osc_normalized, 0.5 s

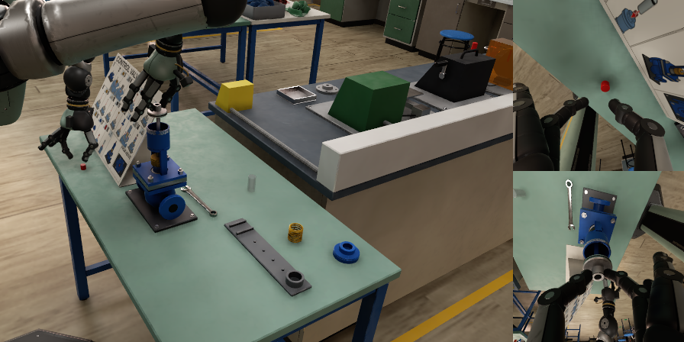R 437 -5 309, -9 25 -96, -97 -26 2, 14, tips 0 -17 144, 23 85 142, 0 15 146, -23 78 145. L 301 292 52, -14 -9 -99, 70 -71 -4, 29, tips 0 24 145, 23 -100 131, 0 -22 146, -23 -103 129. Base. Camera -9 -1039 778, 51 70 -50, 83 -56 7

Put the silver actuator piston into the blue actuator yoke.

[0.001, -0.003, -0.025, 0.000, 0.000, 0.000, 1.00, 0.000, 0.000, 0.000, 0.000, 0.000, 0.000, 0.000, 0.000, 0.000, 0.000, 0.000, 0.000, 0.000, 0.000, 0.000, 0.000, 0.000, 0.000, 0.53, 0.000, 0.000, 0.000, 0.000, 0.000, 0.000, 0.000, 0.000, 0.000, 0.000, 0.000, 0.000, 0.000, 0.000, 0.000]
